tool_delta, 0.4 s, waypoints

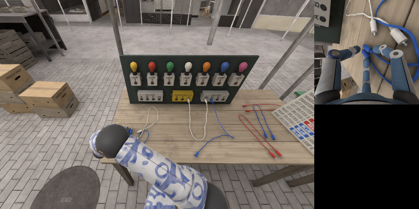R -201 743 447, 34 57 75, -24 82 -52, 35, tips 0 -26 146, 22 13 147, -22 11 146. Base. Head 0 46. Camera 775, 0 72 70, 100 0 0

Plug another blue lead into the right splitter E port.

R497491523500501500502i500500500m499503502 B500500500
